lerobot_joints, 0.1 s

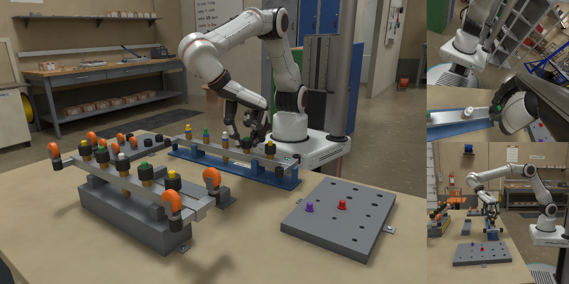R joints -16 28 78 -27 133 168, 508 197 105, -1 0 -100, -94 34 1, 22, tips 22 46 176, 33 89 178, 8 89 177, -14 61 80, -31 60 72. Torso joints 403. Base. Camera 1085 815 402, -56 -76 -33, -79 61 -5
{"j1.pos": -16.3, "j2.pos": 28.0, "j3.pos": 77.6, "j4.pos": -27.1, "j5.pos": 132.8, "j6.pos": 167.6, "grip.pos": 16, "thumb_x.pos": 21.7, "thumb_y.pos": 45.7, "thumb_z.pos": 175.7, "index_x.pos": 33.3, "index_y.pos": 89.5, "index_z.pos": 177.8, "middle_x.pos": 8.3, "middle_y.pos": 89.1, "middle_z.pos": 177.3, "ring_x.pos": -14.0, "ring_y.pos": 60.9, "ring_z.pos": 79.7, "little_x.pos": -31.2, "little_y.pos": 59.7, "little_z.pos": 72.0, "t1.pos": 403.5, "forward.pos": 0.0, "left.pos": 0.0, "turn_left.pos": 0.0}

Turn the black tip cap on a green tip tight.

{"j1.pos": -16.7, "j2.pos": 27.9, "j3.pos": 77.4, "j4.pos": -28.2, "j5.pos": 133.2, "j6.pos": 166.3, "grip.pos": 6, "thumb_x.pos": 21.7, "thumb_y.pos": 48.7, "thumb_z.pos": 174.7, "index_x.pos": 33.3, "index_y.pos": 87.5, "index_z.pos": 176.8, "middle_x.pos": 8.3, "middle_y.pos": 88.1, "middle_z.pos": 176.3, "ring_x.pos": -14.2, "ring_y.pos": 61.2, "ring_z.pos": 79.6, "little_x.pos": -30.7, "little_y.pos": 59.7, "little_z.pos": 71.9, "t1.pos": 403.5, "forward.pos": -0.1, "left.pos": -0.2, "turn_left.pos": 0.0}
